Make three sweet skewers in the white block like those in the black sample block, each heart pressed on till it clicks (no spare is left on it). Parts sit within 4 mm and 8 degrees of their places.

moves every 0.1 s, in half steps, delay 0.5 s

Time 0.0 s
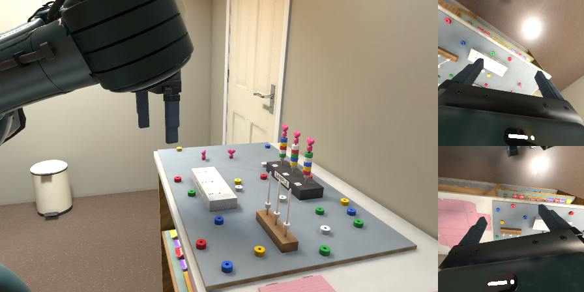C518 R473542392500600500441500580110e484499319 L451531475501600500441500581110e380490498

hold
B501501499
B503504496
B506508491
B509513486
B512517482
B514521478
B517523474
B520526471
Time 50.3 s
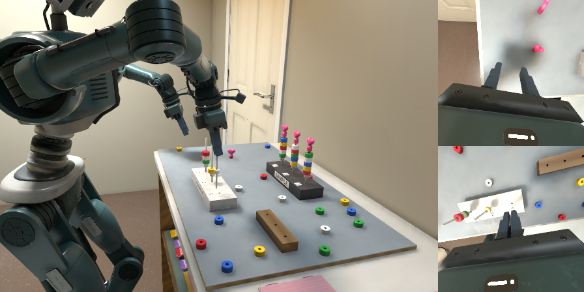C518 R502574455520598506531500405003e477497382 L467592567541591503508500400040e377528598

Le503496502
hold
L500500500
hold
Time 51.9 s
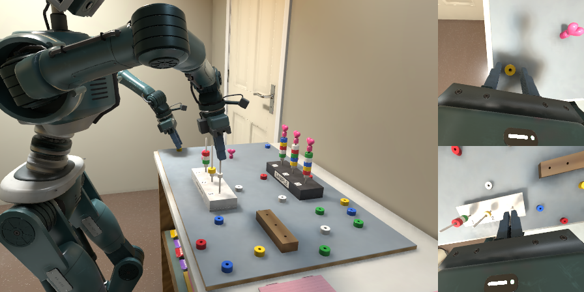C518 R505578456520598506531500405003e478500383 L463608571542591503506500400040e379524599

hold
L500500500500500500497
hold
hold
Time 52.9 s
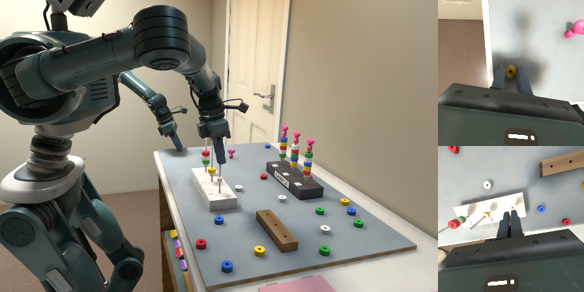C518 R505581456520598506531500405003e479500384 L463608571542591503506500400022e380524599

L545462419500492500500
L543464415500492500500
L539464410500492500500
R500496500500500500512e500502500 L533464408500492500500e630478469
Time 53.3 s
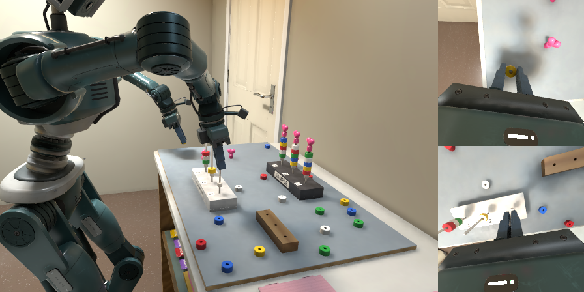C518 R505584456520598506531500405012e480502385 L470598563542591504509500400022e388524601

R500480500e496490495 L527464406500490500500e625474456
R500462497e492478491 L522464407500490500500e619476444
R500436493e483468485 L516464405500490500500e613476434
R501422486501500498500e476464475 L513462405500490500500e605476426
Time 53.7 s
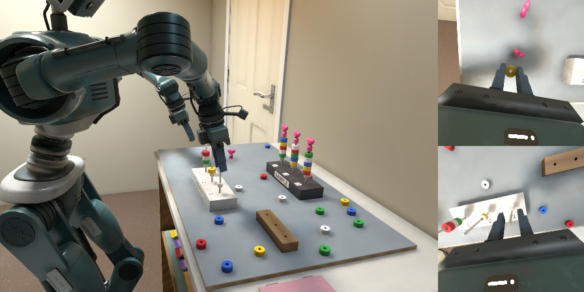C518 R505584456520598506531500405027e480502385 L480589544542591506515500401022e414522600

R502448464 L511460404500492500500e595476416
R504486441502500497500 L511458404500492500500e583472415
R504522421502500494500 L512460410500492500500
R505542412502500494500 L512462417500494500500
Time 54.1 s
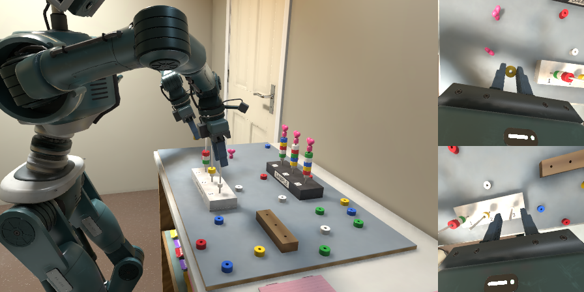C518 R505576456520598506531500405039e478498383 L485581523541591510522500403022e441516588

R505550412502500494500 L511474438498496499500
R505550409502500491500 L510488460
R505548409503500490500e446532435 L506498482
R505548412503500490500e438542432 L502500494500500500500
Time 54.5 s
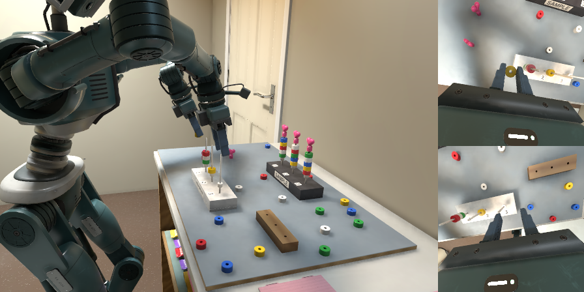C518 R506571444523597508531500405039e471497371 L487572502540591513529500404022e460511569

R505548412502500491500e436556438
R505550409502500491500e430556443 L500500500
R506548408502500491500e428548452
R504548411502500491500
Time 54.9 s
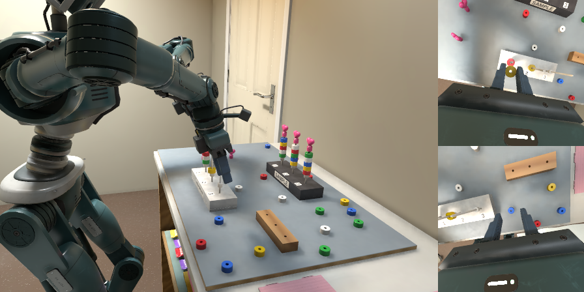C518 R507582424529595510531500405039e460505354 L489569493540591513531500405022e466509560

R504550414503500492500
R505552419502500494500
R503546445
R501536468500502497500
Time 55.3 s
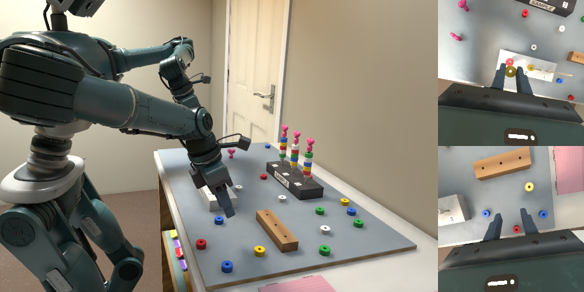C518 R509593404535593512532500405039e445517342 L489569493540591513531500405022e466509560

R501520488
R500506497
R500500500
hold
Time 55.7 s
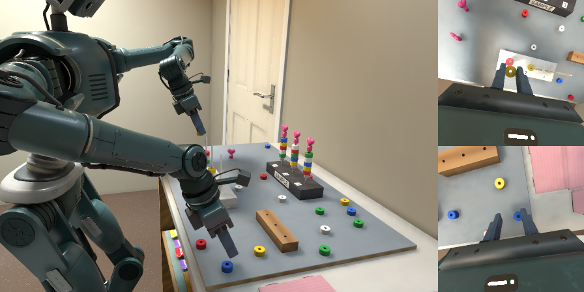C518 R510604387539591514532500405039e436522337 L489569492540591513531500405022e466509560

L502500501
L511502506
L521504508
L521506508
L517508507
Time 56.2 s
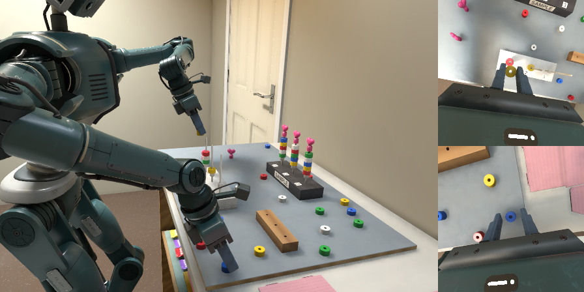C518 R510606386540591513531500405039e435522337 L489569493540591513531500405022e466509560

L508510503
L503510500
L500514500
L500520500
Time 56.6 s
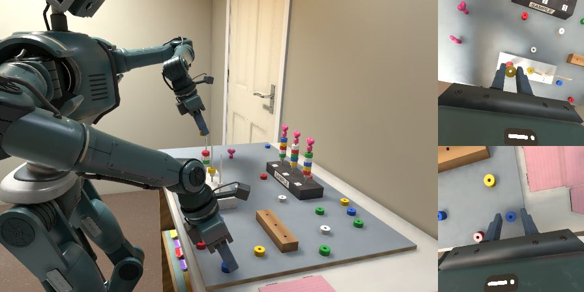C518 R510606386540591513531500405039e435522337 L493569494540591513531500405022e466510561

L500530500
R500502500 L500538500
R499508502 L498540499
R498514503 L500532500e504508495
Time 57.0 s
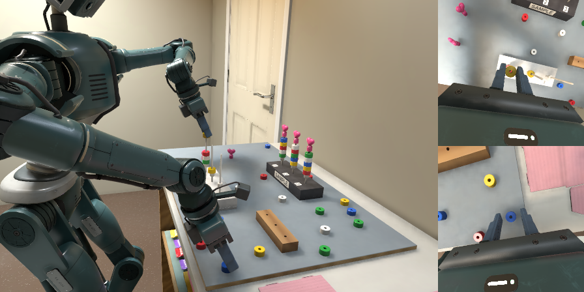C518 R510606386540591513531500405039e435522337 L494572495540591513531500405022e466511561

R498516503 L500522500e502504497
R500514503 L500512500
R502510501
R500504500
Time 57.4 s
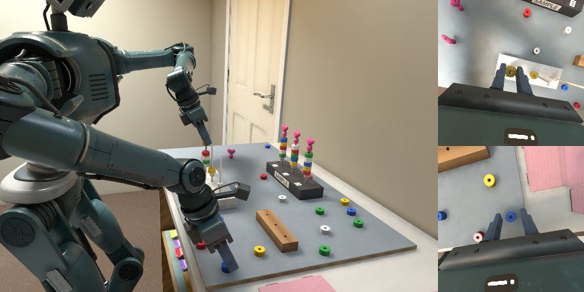C518 R510607386540591513531500405039e436522337 L494579494540591513531500405022e467516561

hold
R500498500500500500480 L500500500500500500518
hold
R500500500
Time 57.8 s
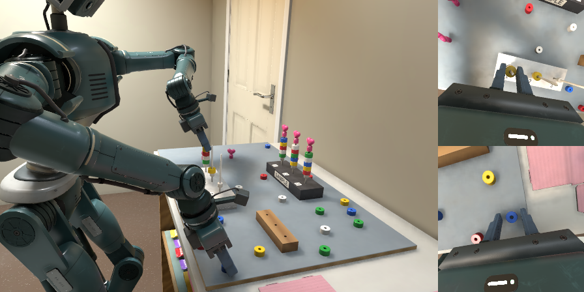C518 R510610387540591513531500405039e437523338 L494583494540591513531500405022e467517560

hold
hold
hold
hold
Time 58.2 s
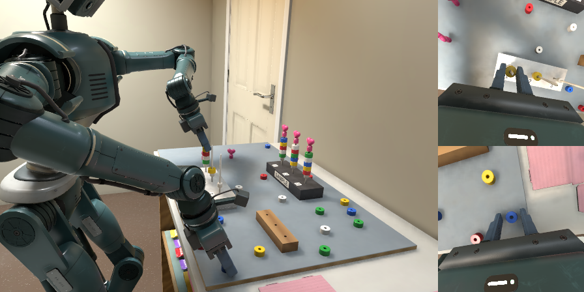C518 R510610387540591513531500405029e437523338 L494583494540591513531500405031e467517560

R500498500 L500496500
R499482504 L500480500
R499464512 L502460504
R494450538 L509440514501500498500
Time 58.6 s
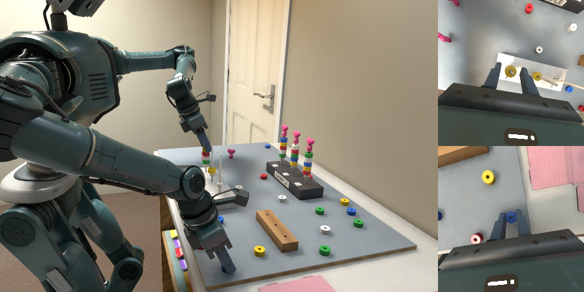C518 R510610387540591513531500405022e437523338 L494583494540591513531500405040e467517560

R490444570 L520432527
R487448588 L535460551501500498500
R487456592 L546498569
R487460595 L553520579501498496500
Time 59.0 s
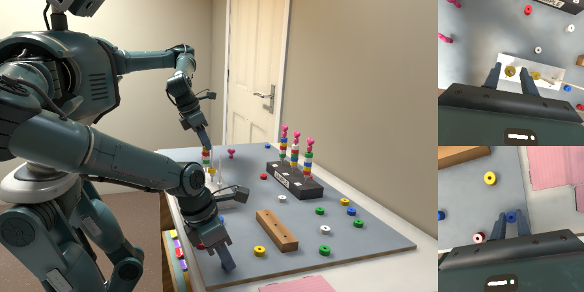C518 R510606388540591513531500405022e436522337 L494578495540591513531500405040e466514561

R486462596 L557530582e462514551
R486464596 L555534583501500496500e465512541
R486464596 L555532583502500494500
R486462596e572476561 L554532582502500494500
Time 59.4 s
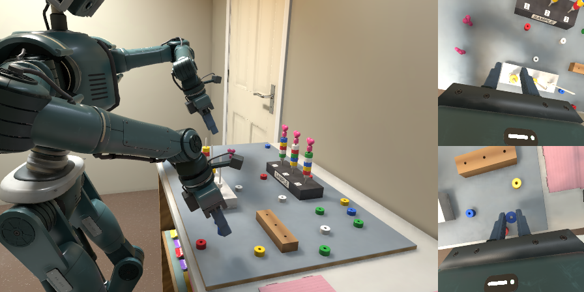C518 R507595405540591513531500405022e443520340 L501570505541590514531500405040e460511570

R484462595e568472566 L555530580502500494500
R484462595e566476576 L557532582
R486462596502500501500e561480580 L557532582501500496500
R486462596e554478585 L555530583502500494500
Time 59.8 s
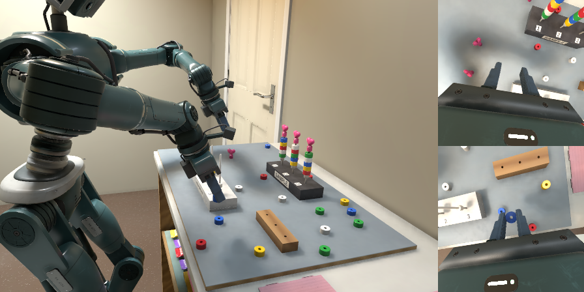C518 R503587426540591513531499405022e458517350 L513577524544588515532500405040e452514579

R484464595e546474589 L554532582502500494500
R485464594e539476589 L554532582502500494500
R486466589e530478587 L557530582502500494500
R490476567 L556530579
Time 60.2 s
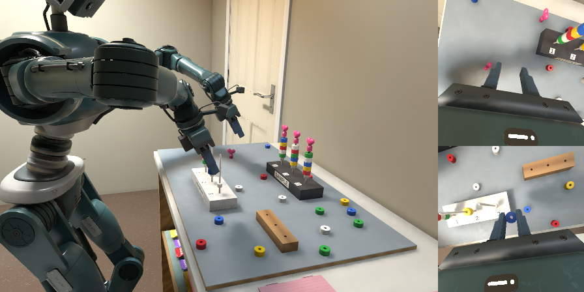C518 R500579445540591513531500405022e470513362 L524583540547587516532500405040e448517583

R495488544 L556530579501500496500
R497496520 L556530579502500494500
L556530579
L555532578501500496500
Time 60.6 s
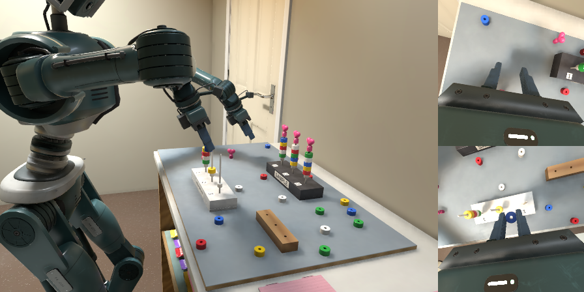C518 R496570468540591513531500405022e481507387 L538591561551585517532500405040e447522585

L552534571
L536536549500500497500
L521532525
L511520508
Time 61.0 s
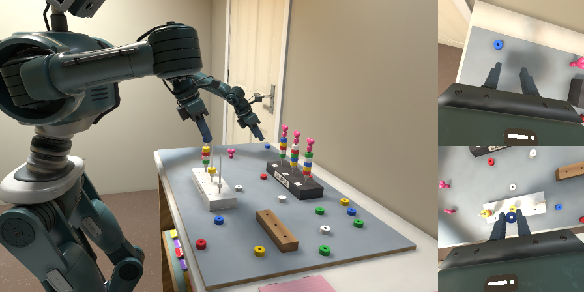C518 R494569474540591513531500405022e483506393 L550598579552583518531501405040e451528581

L506506499501500498500
hold
hold
hold
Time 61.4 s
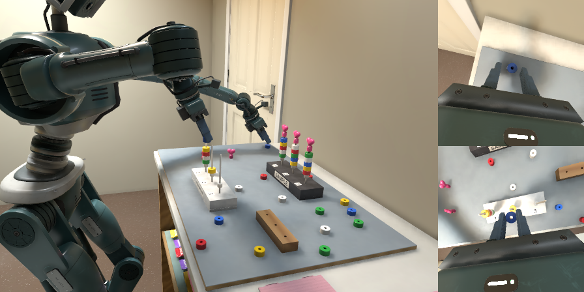C518 R495569474540591513531500405022e483506393 L558605591554582518531500405040e457536573

hold
R510502503
R520504507
R520508507
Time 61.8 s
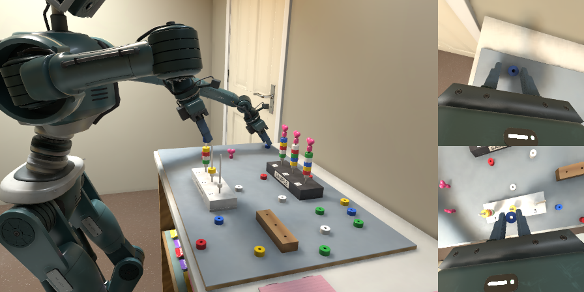C518 R495569474540591513531500405022e483506393 L558606591555582518531500405040e458537572

R514510505
R508510503
R502510501
R500514500
R500520500
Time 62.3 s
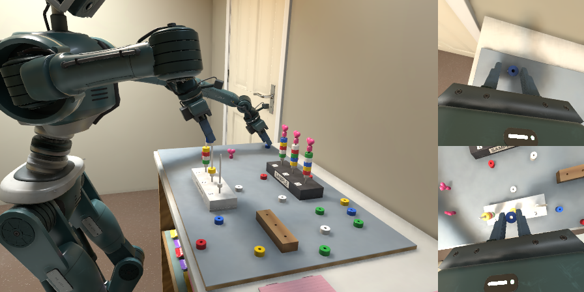C518 R498570475540591513531500405022e483507394 L558606591555582518531500405040e458537572

R500532500
R500546500
R503554500
R503556500e504524508
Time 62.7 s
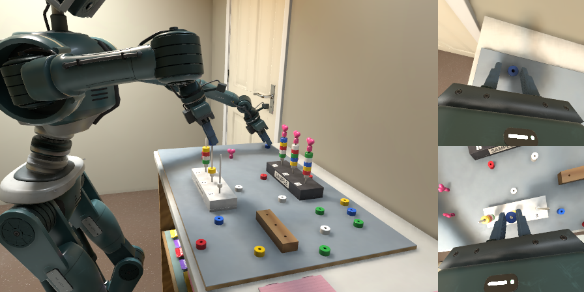C518 R499572475540591513531500405022e484508394 L558606591555582518531500405040e458537572

R501546498 L504500495
R501532498 L509500492
R500520500 L509510492
R500512500 L502522497
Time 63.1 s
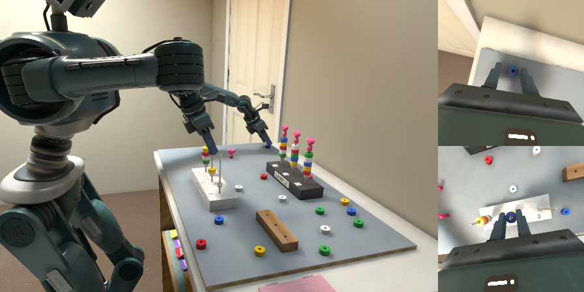C518 R499581475540591513531500405022e485514395 L558606591555582518531500405040e458537572

L500518500
hold
R500500500
R500500500500500500518 L499498502500500500480
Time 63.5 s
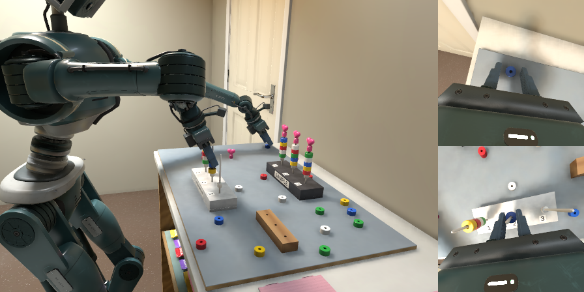C518 R499589475540591513531500405022e485518397 L560607590554582518531500405040e459538569

hold
hold
hold
L500500500500500500497
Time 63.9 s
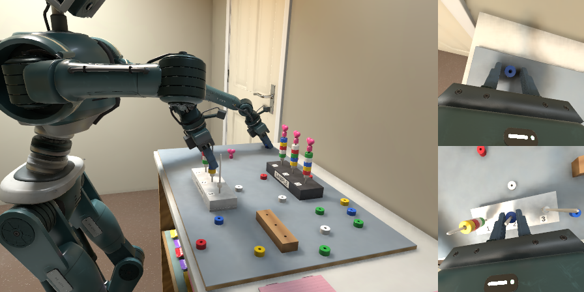C518 R499590475540591513531500405022e485518397 L560609590555582518531500405040e460540568

hold
hold
R500480500 L496480495
R501456498 L492460487
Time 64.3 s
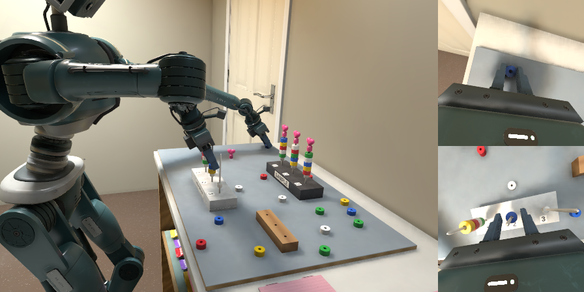C518 R499590475540591513531500405040e485518397 L560609590554582518531500405022e460540568

R504432495 L477452468
R508420493 L459454447
R515420486 L447456434
R526430472e485460464 L441462422e467454538
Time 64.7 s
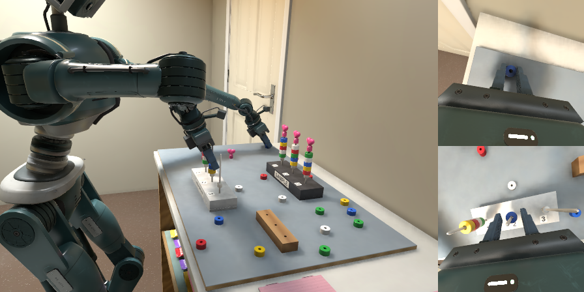C518 R499588475540591513531500405040e485517396 L559608589554582518531500405022e459538570

R540464453e481476451 L437466416
R555506436e481504441 L437466414
R564532428e481524439 L437468414
R565540426 L437468414
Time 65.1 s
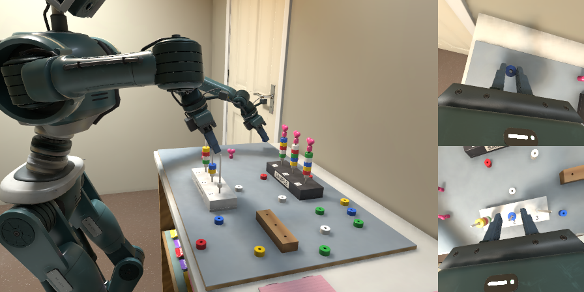C518 R501572474540591513531500405040e483509392 L552597579555582518531500405022e451528580

R565542426 L437466414
R566542424 L439464415
R564542423 L439466415
R564540423 L437468414e516480485
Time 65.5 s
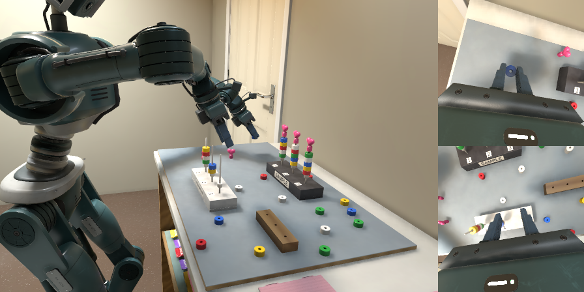C518 R512571461540591513531500405040e479508380 L538589560555581518531500405022e446521586

R566540424e485518474 L437466414
R566540424 L437466414e530482473
R566540424 L437466414
R563544425498500499500 L437470414
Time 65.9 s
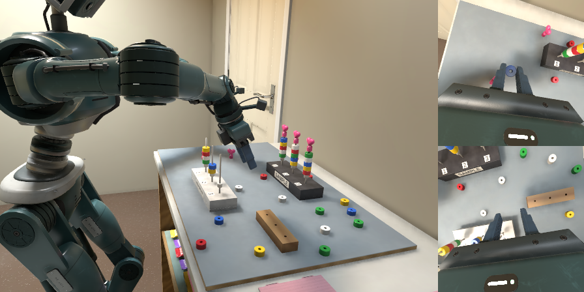C518 R527580444540591513531500405040e475515370 L524582541555581518531500405022e446519586

R565540426 L440464413
R565540426 L439464415
R565540426 L437470416e548476428
R564542428 L439478418e547474420
